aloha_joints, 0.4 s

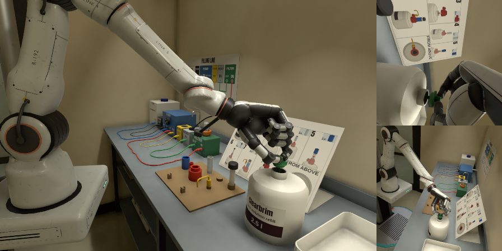R joints 0 8 124 -134 28 68, 691 -114 969, 37 -72 -58, 90 42 6, 1, tips 25 50 154, 26 80 156, 9 64 89, -15 61 79, -31 59 72. Torso joints 444. Base. Camera 353 -560 1182, 17 96 -24, 99 -17 2
[-0.005, 0.137, 2.167, -2.332, 0.482, 1.180, 0.00, 0.025, 0.050, 0.154, 0.026, 0.080, 0.156, 0.009, 0.064, 0.089, -0.015, 0.061, 0.079, -0.031, 0.059, 0.072, 0.444, 0.000, 0.000, 0.000]

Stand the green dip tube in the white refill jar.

[-0.003, 0.148, 2.170, -2.362, 0.490, 1.208, 0.00, 0.026, 0.057, 0.151, 0.027, 0.075, 0.153, 0.009, 0.064, 0.090, -0.015, 0.062, 0.079, -0.031, 0.059, 0.072, 0.444, 0.000, 0.000, 0.000]
